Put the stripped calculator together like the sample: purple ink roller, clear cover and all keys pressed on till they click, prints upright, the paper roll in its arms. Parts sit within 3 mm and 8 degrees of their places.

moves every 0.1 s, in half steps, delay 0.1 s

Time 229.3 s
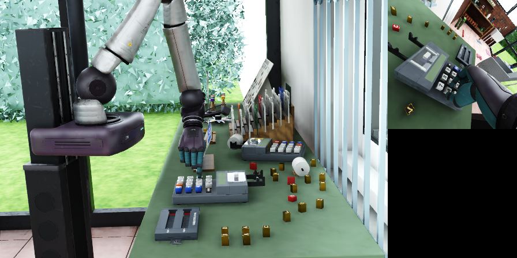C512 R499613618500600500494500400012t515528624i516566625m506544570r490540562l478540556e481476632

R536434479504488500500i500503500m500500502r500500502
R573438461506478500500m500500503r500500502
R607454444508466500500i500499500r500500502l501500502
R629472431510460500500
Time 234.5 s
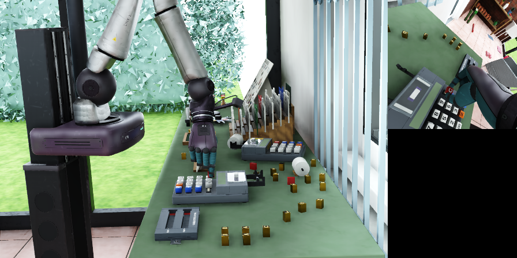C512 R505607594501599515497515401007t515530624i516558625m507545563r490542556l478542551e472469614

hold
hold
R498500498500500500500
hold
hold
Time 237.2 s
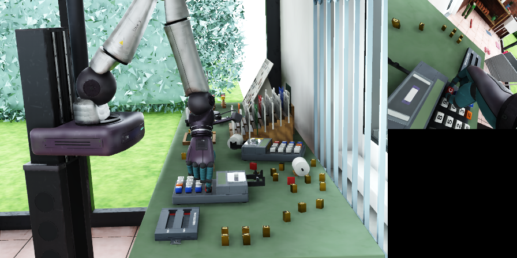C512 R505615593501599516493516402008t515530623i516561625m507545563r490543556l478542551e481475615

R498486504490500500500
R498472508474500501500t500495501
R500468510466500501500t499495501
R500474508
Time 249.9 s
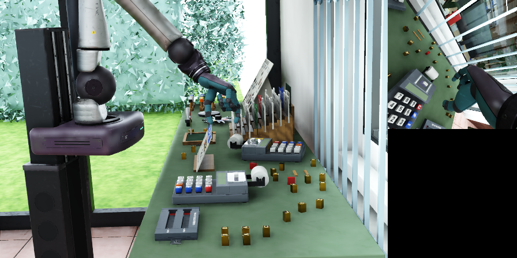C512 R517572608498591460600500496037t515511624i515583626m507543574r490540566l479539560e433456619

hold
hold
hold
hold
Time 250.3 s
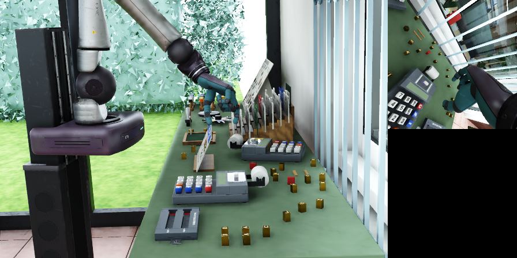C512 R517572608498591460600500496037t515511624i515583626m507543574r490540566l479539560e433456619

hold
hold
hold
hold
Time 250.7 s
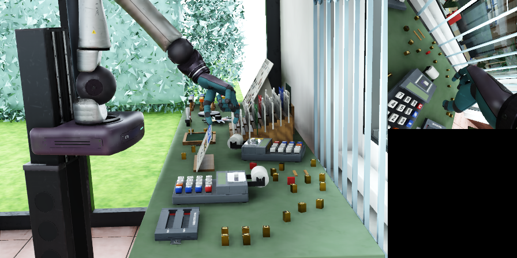C512 R517572608498591460600500496037t515511624i515583626m507543574r490540566l479539560e433456619

done
